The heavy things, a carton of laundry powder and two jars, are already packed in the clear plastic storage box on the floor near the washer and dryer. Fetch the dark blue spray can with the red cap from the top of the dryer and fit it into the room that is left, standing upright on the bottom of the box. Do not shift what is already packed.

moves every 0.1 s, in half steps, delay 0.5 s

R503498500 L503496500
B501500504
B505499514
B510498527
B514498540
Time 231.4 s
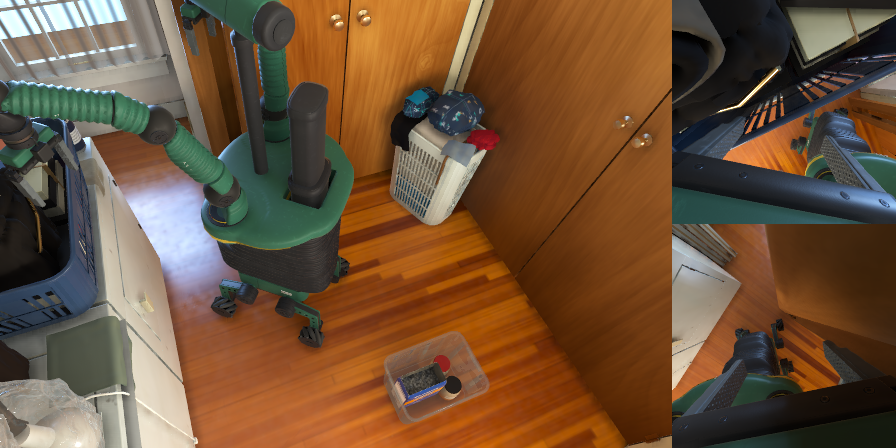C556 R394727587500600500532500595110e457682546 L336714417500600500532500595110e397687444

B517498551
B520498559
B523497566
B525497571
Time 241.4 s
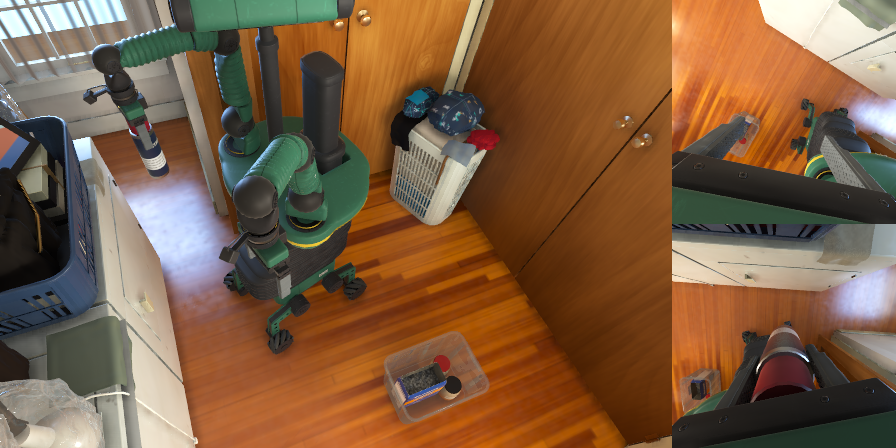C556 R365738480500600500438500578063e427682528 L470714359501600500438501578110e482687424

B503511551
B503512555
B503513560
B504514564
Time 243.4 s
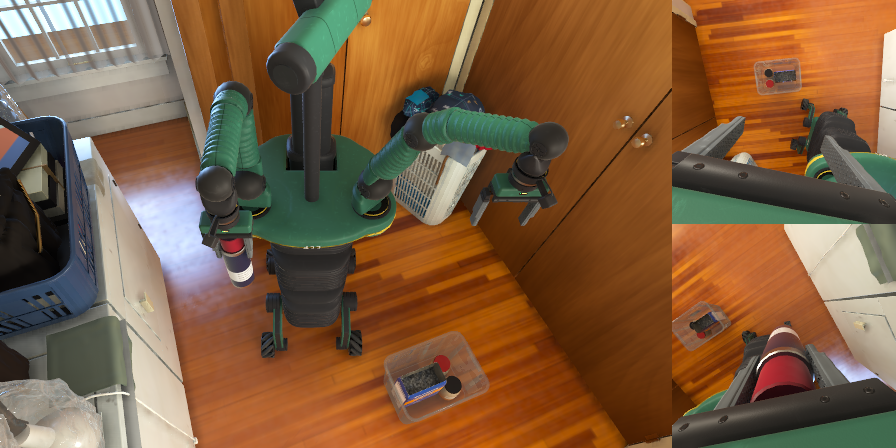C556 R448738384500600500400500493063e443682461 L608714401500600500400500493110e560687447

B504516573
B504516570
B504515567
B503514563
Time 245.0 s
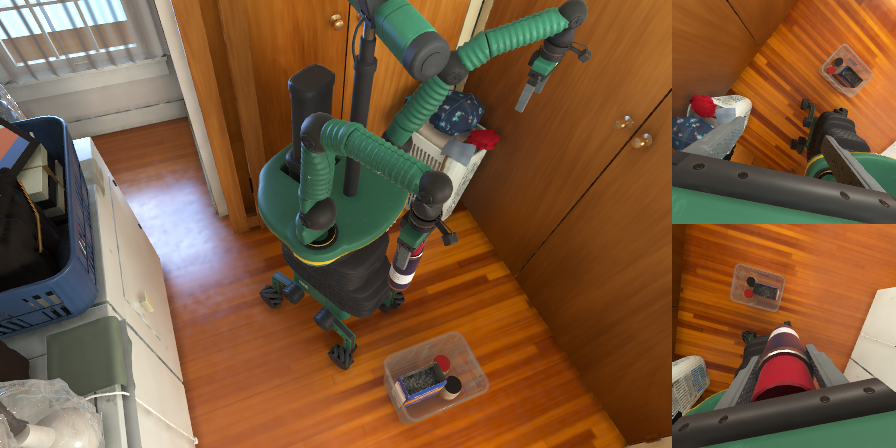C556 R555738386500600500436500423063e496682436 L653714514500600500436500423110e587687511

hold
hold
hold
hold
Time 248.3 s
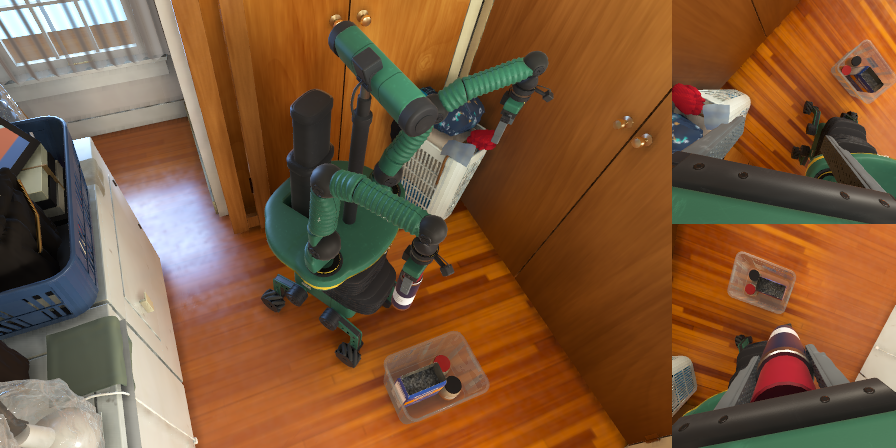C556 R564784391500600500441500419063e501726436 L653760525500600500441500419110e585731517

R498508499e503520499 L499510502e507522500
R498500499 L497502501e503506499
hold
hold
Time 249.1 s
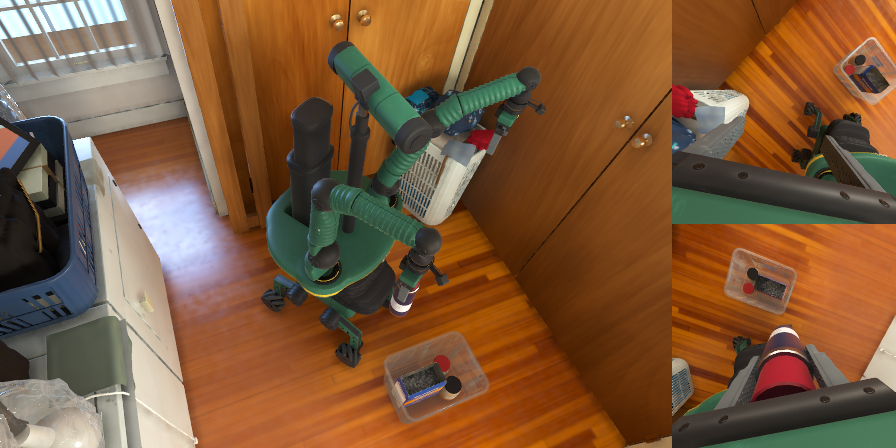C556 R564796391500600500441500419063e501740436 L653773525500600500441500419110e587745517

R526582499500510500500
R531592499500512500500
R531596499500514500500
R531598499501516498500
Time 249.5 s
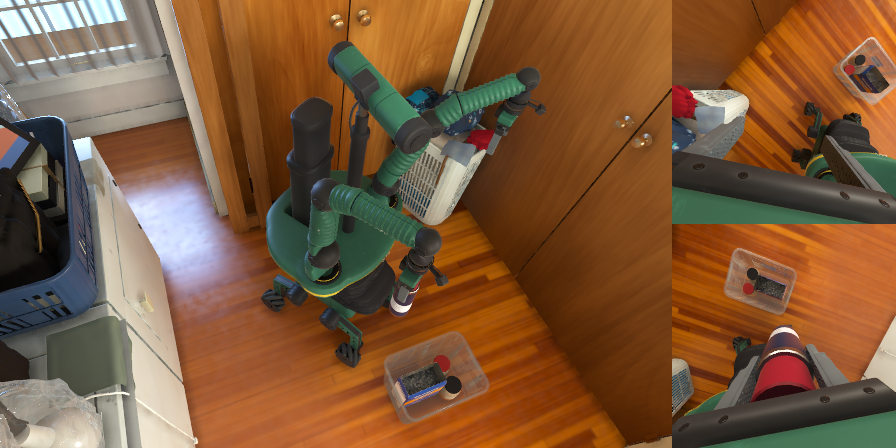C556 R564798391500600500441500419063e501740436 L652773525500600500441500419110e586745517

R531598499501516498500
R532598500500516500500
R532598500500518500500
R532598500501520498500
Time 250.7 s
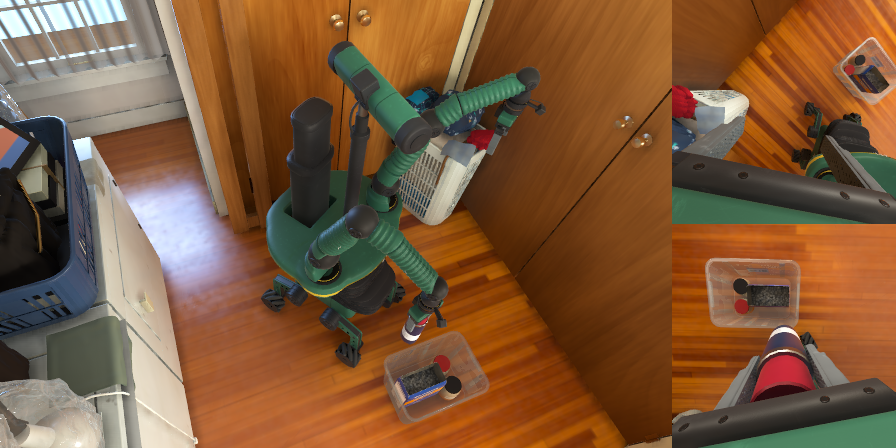C556 R584861389499600500418499443063e527747417 L653773525500600500441500419110e586745517

R519600499499512497500
R513594501501508498500
R509586500500506500500
R505572499
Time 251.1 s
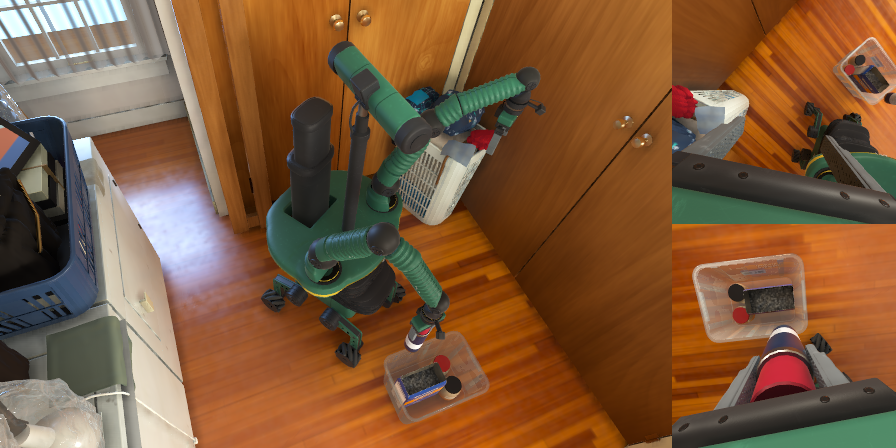C556 R591883389499600500411499454063e543757410 L653773525500600500441500419110e586745517

R501554498
R500526500
hold
hold
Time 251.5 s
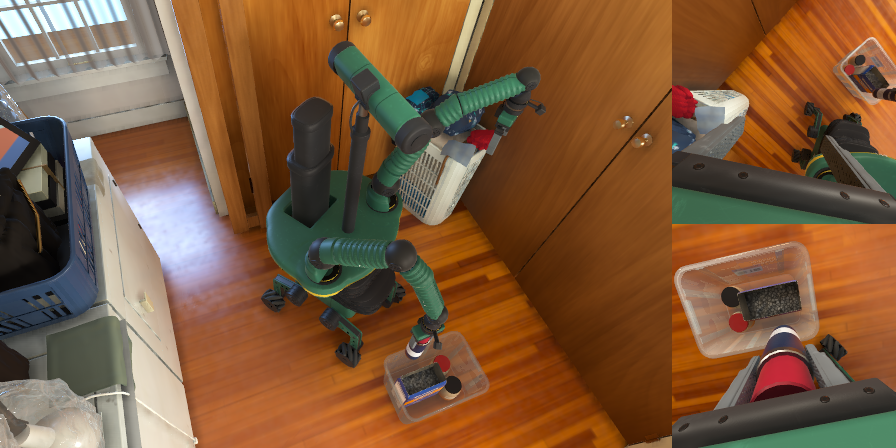C556 R596906389500600500407500462063e556772405 L653773525500600500441500419110e586745517

hold
hold
hold
R500494500
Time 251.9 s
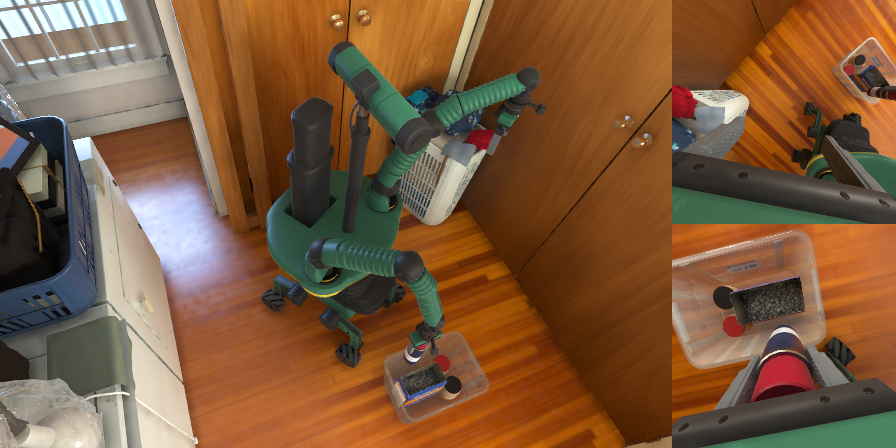C556 R597919388499600500407499463063e562782403 L653773525500600500441500419110e586745517

R501494498
hold
R500496500
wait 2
R491512495
R485534489
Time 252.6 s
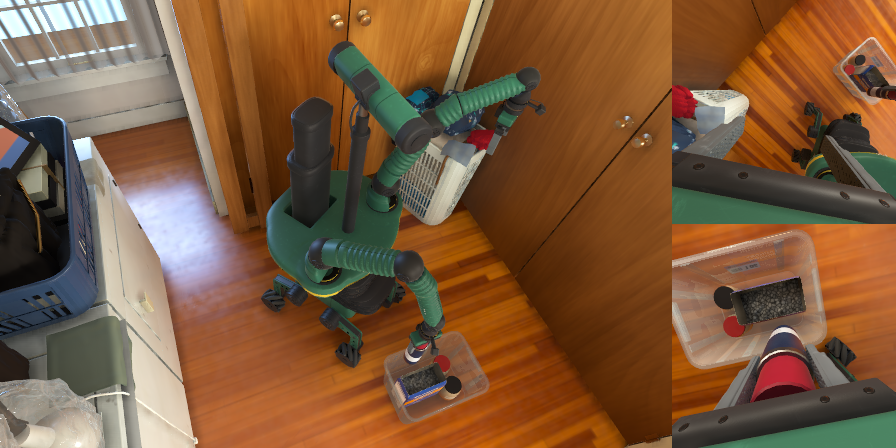C556 R597919388499600499407499463063e562782403 L653773525500600500441500419110e586745517

R489556491
R496570495
R497578498
R498578499
R498578499
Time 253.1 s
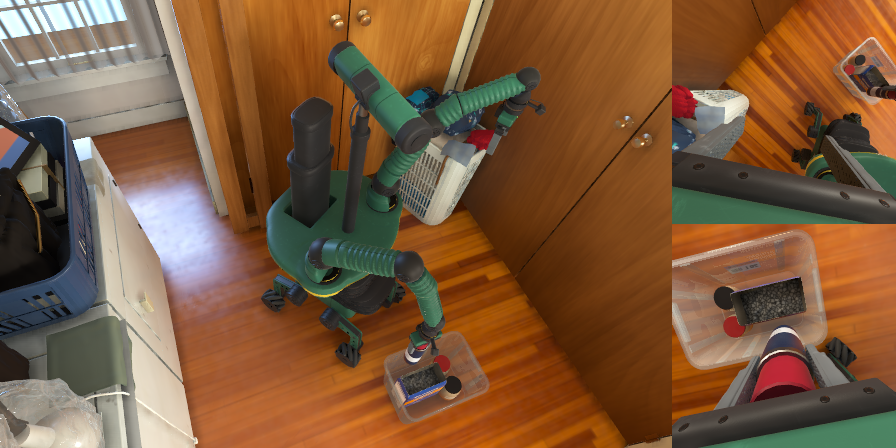C556 R597920388500600499407499463063e563783403 L653773525500600500441500419110e586745517

R501578498
R501578498
R501578498
R500576500
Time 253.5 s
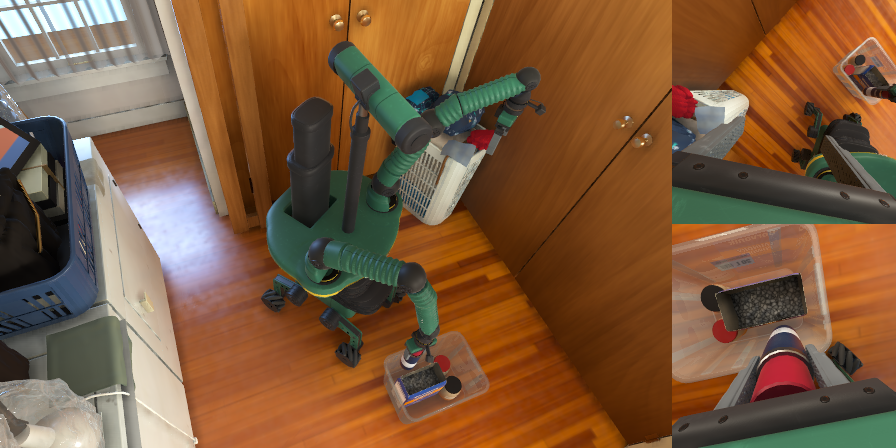C556 R595936387499600500407499463063e567796400 L653773525500600500441500419110e586745517

R500572500
R501564498
R501558498501500498500
R500550500
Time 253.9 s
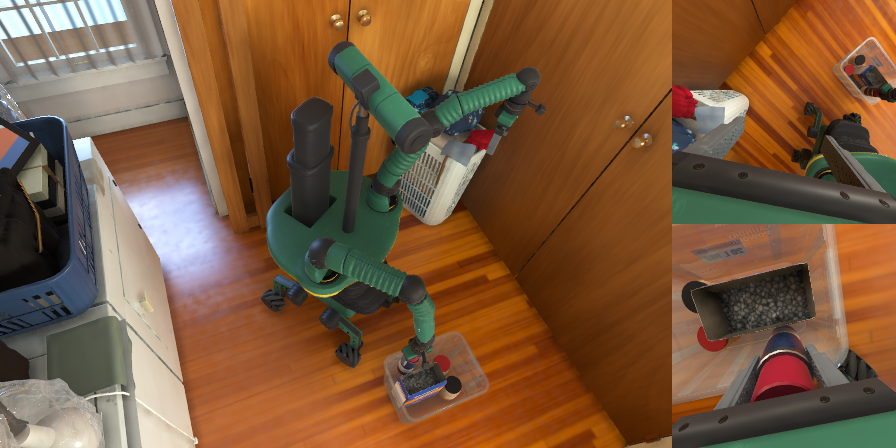C556 R595954386499600500407499463063e570813399 L653773525500600500441500419110e586745517

R498544499
R500534500
R500528500
R500520500
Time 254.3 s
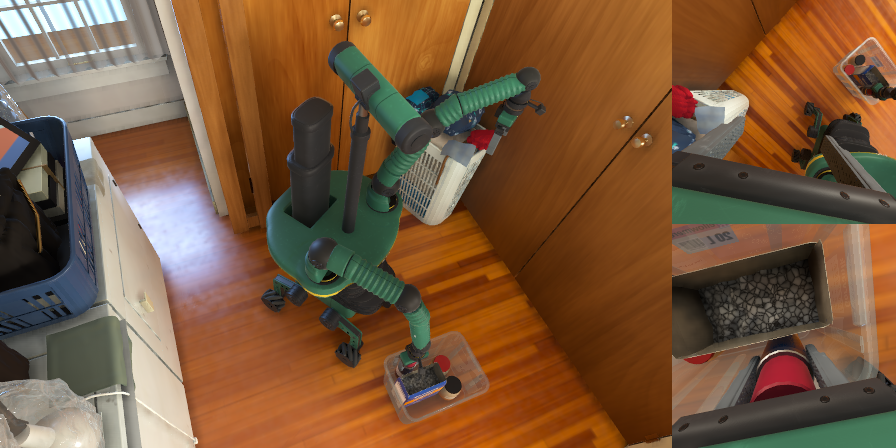C556 R596971386499600499407499464063e569830399 L653773525500600500441500419110e586745517

R500512500
R500504500
hold
hold
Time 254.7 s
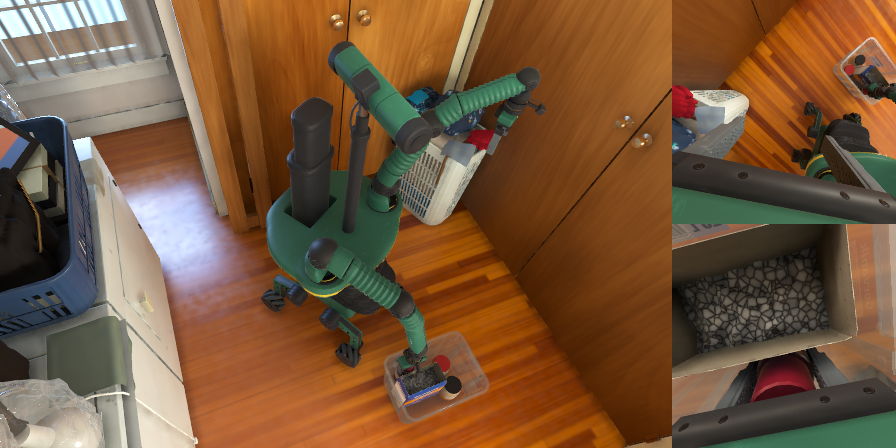C556 R596982385500600499407499464063e567843400 L653773525500600500441500419110e586745517

R500496500
hold
hold
hold
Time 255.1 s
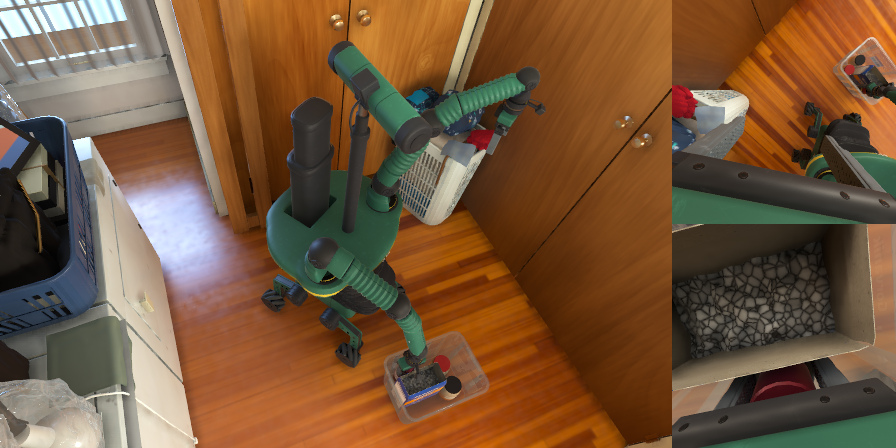C556 R596985385500600499407499463063e565847401 L652773525500600500441500419110e586745517

hold
hold
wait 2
R500494500500500500525
R500498500
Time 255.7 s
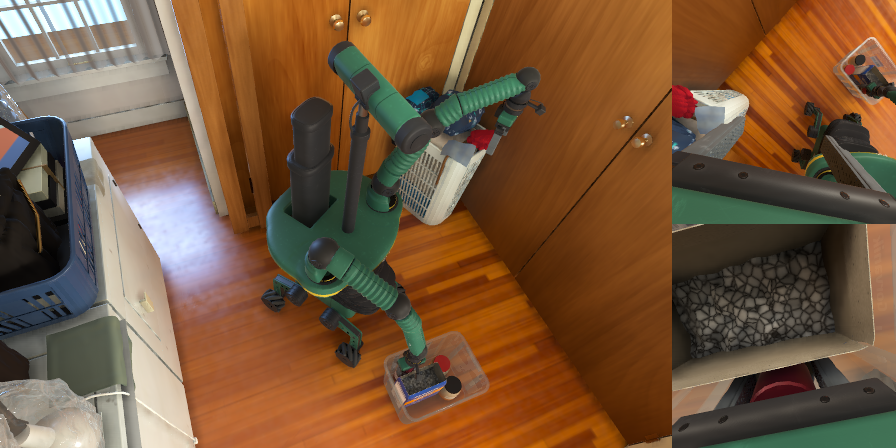C556 R596985385500600499407499463063e565847401 L653773525500600500441500419110e586745517

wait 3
R497486501
R499468502501500498500
R499442502
R499418502
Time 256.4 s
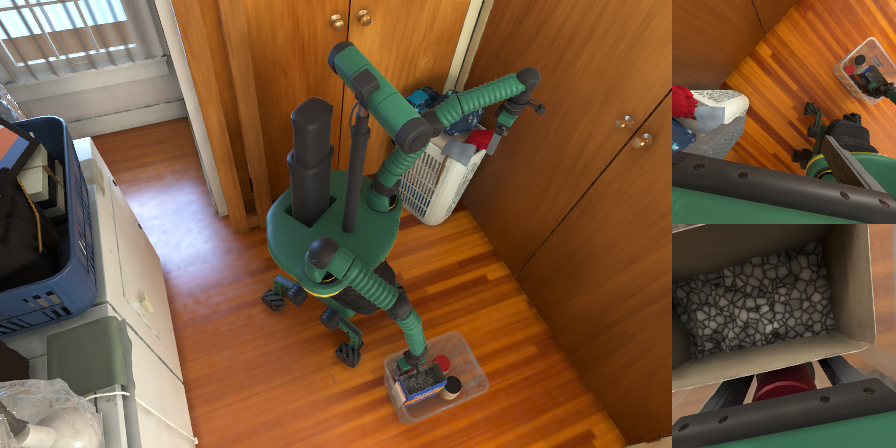C556 R596985385499600499407499463088e565847401 L653773525500600500441500419110e586745517

R498402499
R498394499
R498394499
R500396500
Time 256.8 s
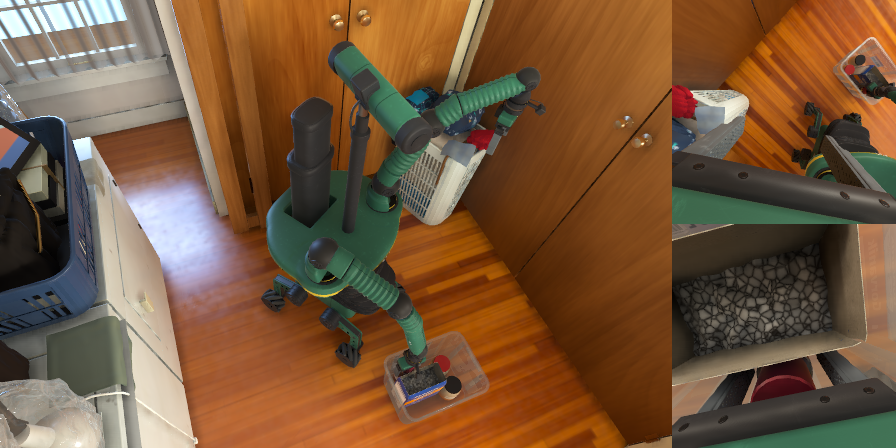C556 R596982385500600500407500463088e566843400 L653773525500600500441500419110e586745517

R499408502
R497424501
R498450499
R500478500
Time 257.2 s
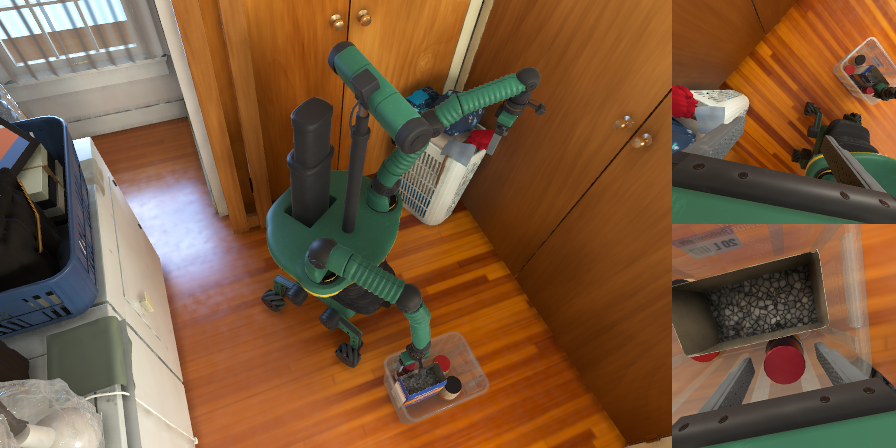C556 R596963385501600499407501463088e570822398 L653773525500600500441500419110e586745517

hold
hold
hold
hold
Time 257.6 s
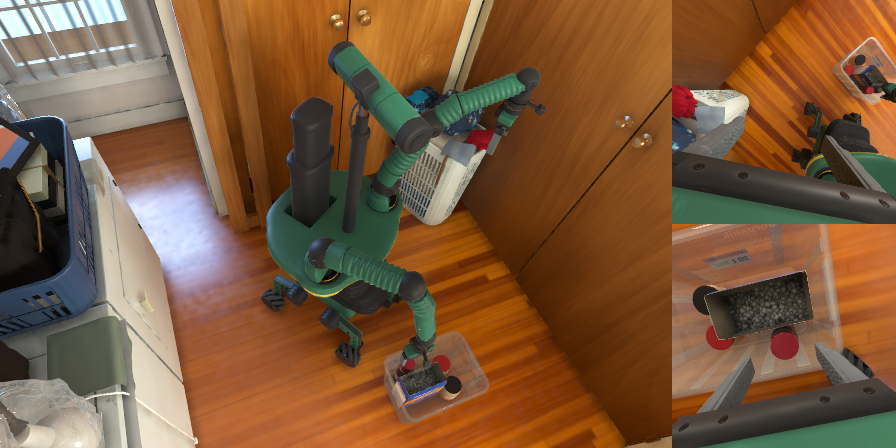C556 R596944385501600499407501463088e568803399 L653773525500600500441500419110e586745517

hold
hold
R498496499
hold
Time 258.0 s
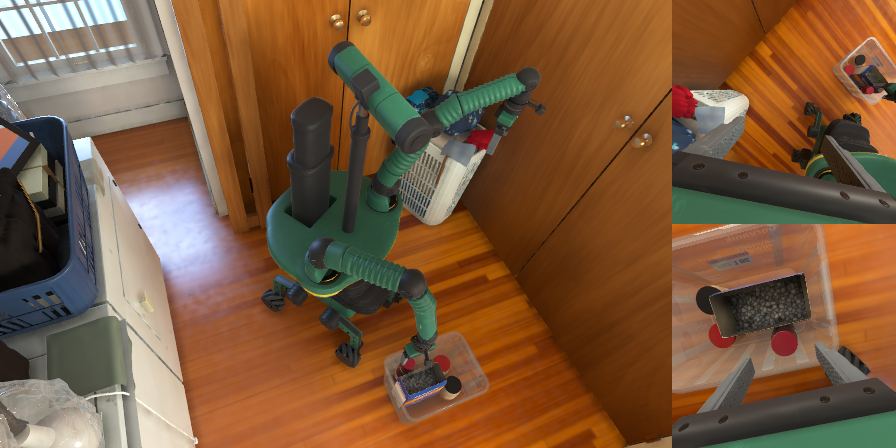C556 R596941385500600500407500463088e568801399 L653773525500600500441500419110e586745517

hold
hold
hold
hold
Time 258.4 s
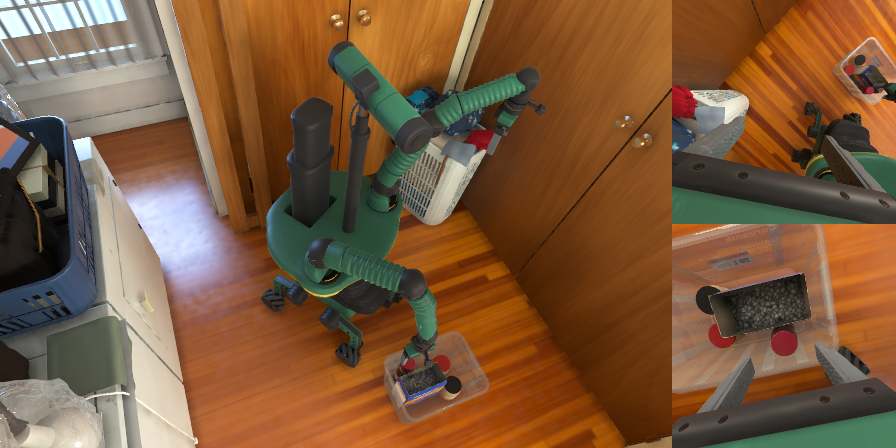C556 R596941385500600500407500463088e568801399 L653773525500600500441500419110e586745517

hold
hold
hold
hold
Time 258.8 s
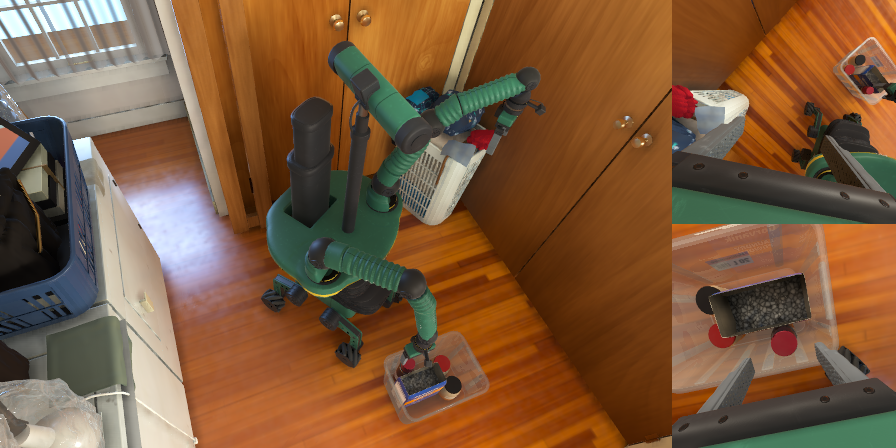C556 R596941385500600500407500463088e568801399 L653773525500600500441500419110e586745517

done
